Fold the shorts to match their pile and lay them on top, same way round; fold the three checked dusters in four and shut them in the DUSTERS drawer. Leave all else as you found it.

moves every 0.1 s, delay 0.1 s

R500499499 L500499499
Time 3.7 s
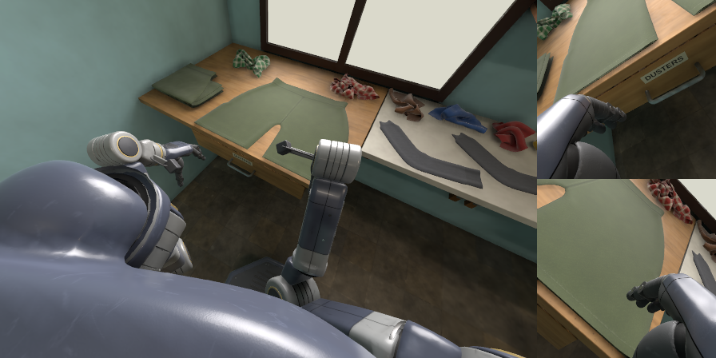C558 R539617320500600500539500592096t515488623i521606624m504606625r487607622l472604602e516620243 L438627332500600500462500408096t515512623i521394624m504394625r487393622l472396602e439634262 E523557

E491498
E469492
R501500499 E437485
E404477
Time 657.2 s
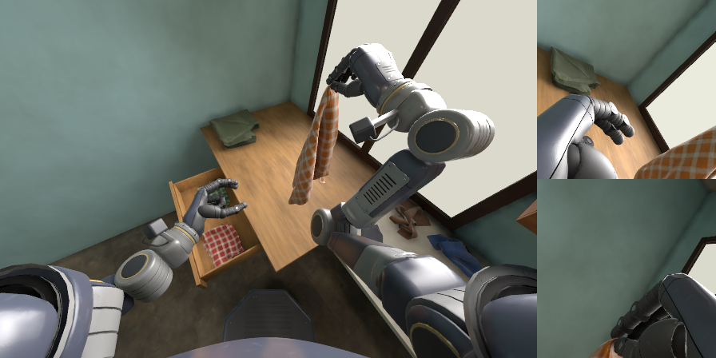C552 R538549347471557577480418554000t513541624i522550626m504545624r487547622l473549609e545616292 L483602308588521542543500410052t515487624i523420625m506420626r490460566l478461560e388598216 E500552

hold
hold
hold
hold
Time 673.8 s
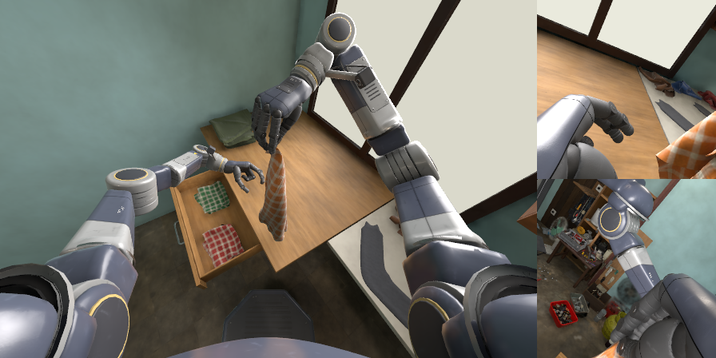C552 R504570318473592472435461435000t511542623i521548625m504547625r487547622l473549609e577578310 L489647348556544429422500438056t515489624i523418625m506417626r490460566l479461560e425592302 E500552

hold
hold
hold
hold
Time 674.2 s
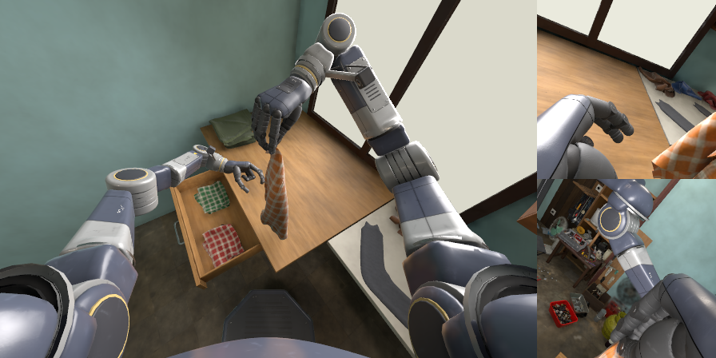C552 R504570318473592472435461435000t511542623i521548625m504547625r487547622l473549609e577578310 L489647348556544430422500438056t515489624i523418625m506417626r490460566l479461560e425592302 E500552

hold
R500499498
hold
hold
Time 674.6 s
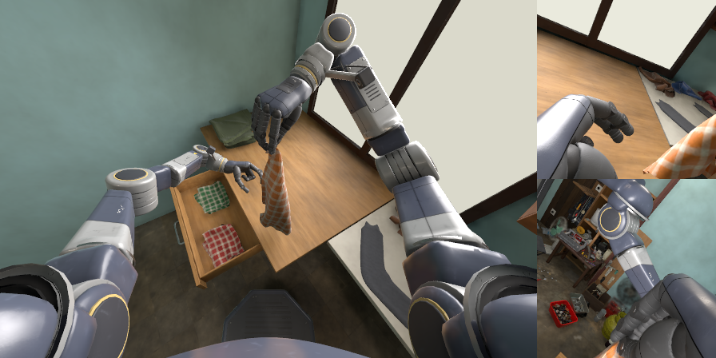C552 R504570318473592472435461435000t511542623i521548625m504547625r487547622l473549609e577578309 L489647348556544430422500438056t515489624i523418625m506417626r490460566l479461560e425592302 E500552

hold
hold
hold
hold
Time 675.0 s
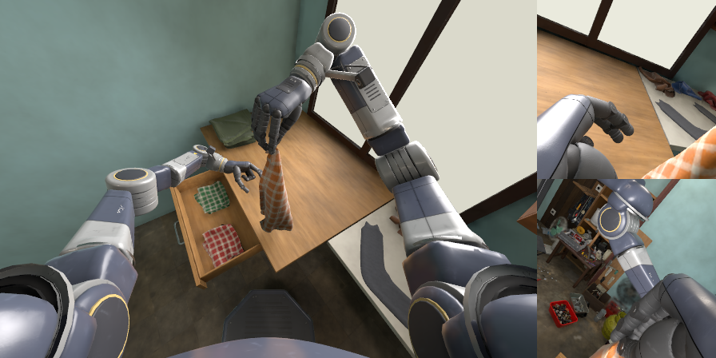C552 R504570318473592472435461435000t511542623i521548625m504547625r487547622l473549609e577578310 L489647348556544430422500438056t515489624i523418625m506417626r490460566l479461560e425592302 E500552

hold
hold
hold
hold
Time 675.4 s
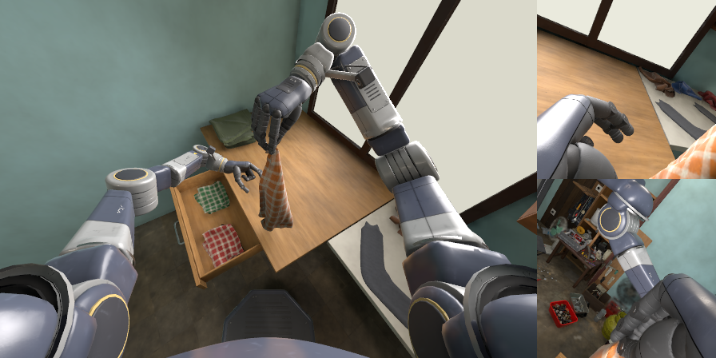C552 R504570318473592472435461435000t511542623i521548625m504547625r487547622l473549609e577578310 L489647348556544430422500438056t515489624i523418625m506417626r490460566l479461560e425592302 E500552

hold
hold
hold
hold
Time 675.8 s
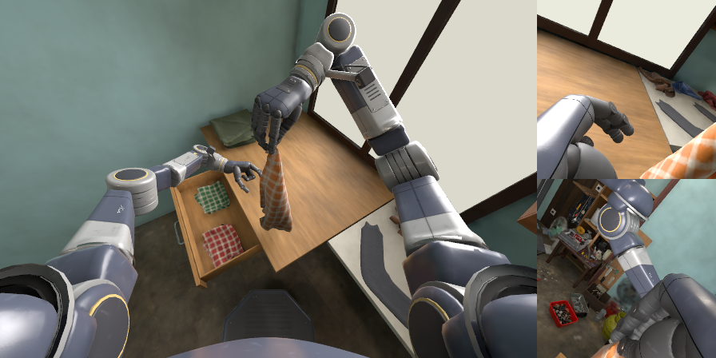C552 R504570318473592472435461435000t511542623i521548625m504547625r487547622l473549609e577578310 L489647348556544430422500438056t515489624i523418625m506417626r490460566l479461560e425592302 E500552

hold
hold
hold
hold
